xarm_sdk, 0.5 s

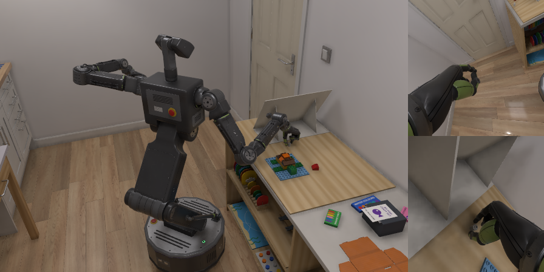R 372 -524 31, 0 -1 -100, 88 -47 0, 12, tips 15 28 125, 15 65 126, 6 44 74, -10 40 65, -21 40 59. L 276 422 232, 2 0 -100, -92 39 -1, 0, tips 33 -78 94, 29 -110 121, 5 -41 64, -9 -38 59, -22 -37 54. Base. Camera -1289 -952 1118, 73 44 -52, 49 -87 -5
right.set_servo_cartesian([372.1, -523.9, 30.7, 179.9, 0.5, 62.2])
right.set_gripper_position(106)
right.move_thumb(14.9, 27.7, 124.8)
right.move_index(15.2, 65.4, 125.7)
right.move_middle(6.5, 43.9, 73.7)
right.move_ring(-9.6, 40.2, 65.4)
right.move_little(-21.5, 39.5, 59.0)
left.set_servo_cartesian([276.0, 422.5, 231.9, -179.2, 0.5, -113.2])
left.set_gripper_position(0)
left.move_thumb(32.8, -77.9, 94.5)
left.move_index(28.9, -109.8, 121.3)
left.move_middle(5.1, -40.6, 63.5)
left.move_ring(-9.4, -37.5, 59.0)
left.move_little(-21.6, -37.3, 54.1)
base.move(0.0, 0.0, 0.0)

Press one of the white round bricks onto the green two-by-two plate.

right.set_servo_cartesian([371.1, -526.5, 30.3, 179.9, 0.5, 62.2])
right.set_gripper_position(93)
right.move_thumb(15.0, 31.2, 124.8)
right.move_index(15.1, 62.5, 125.7)
right.move_middle(6.4, 43.9, 73.9)
right.move_ring(-9.6, 40.2, 66.4)
right.move_little(-21.3, 39.5, 59.1)
left.set_servo_cartesian([275.9, 422.5, 231.9, -179.2, 0.4, -113.2])
left.move_thumb(33.1, -78.4, 95.0)
left.move_index(28.8, -109.3, 121.2)
left.move_middle(5.1, -40.6, 63.4)
left.move_ring(-9.5, -37.6, 59.0)
left.move_little(-21.9, -38.1, 54.9)
